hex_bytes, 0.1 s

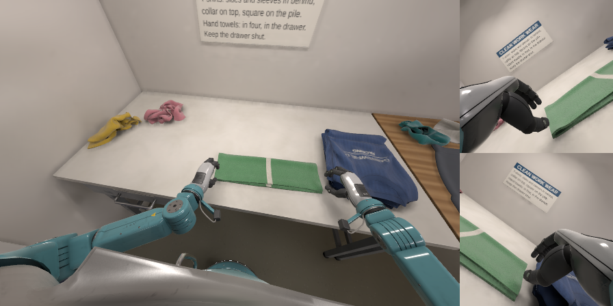R 361 495 280, -11 81 58, 10 -57 82, 30, tips 15 24 125, 21 69 126, 4 69 125. L -56 496 315, 24 81 54, -10 57 -82, 31, tips 15 -24 124, 21 -69 125, 4 -70 126. Base. Head 10 50. Camera 1397, 0 77 64, 100 0 0

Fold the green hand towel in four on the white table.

80980E7D6800800800AFB8008008008008008008008008008067EE7DE800800800AD8800800800800800800800800800800800800800800
